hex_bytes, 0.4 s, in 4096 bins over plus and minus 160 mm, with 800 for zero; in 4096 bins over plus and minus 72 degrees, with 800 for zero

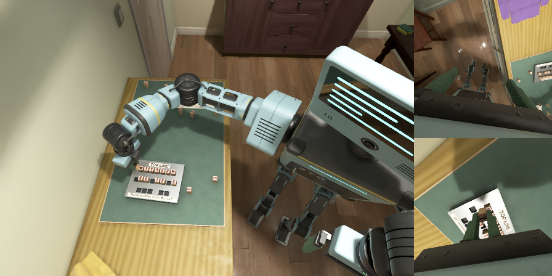R -296 846 416, 0 100 0, 34 0 94, 17. L 251 503 34, 0 100 0, -84 0 53, 110. Base. Camera 949, 0 84 54, 100 0 0

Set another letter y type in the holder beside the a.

7CD6A087580C7FF6D3FF5800800800800800800000800800800
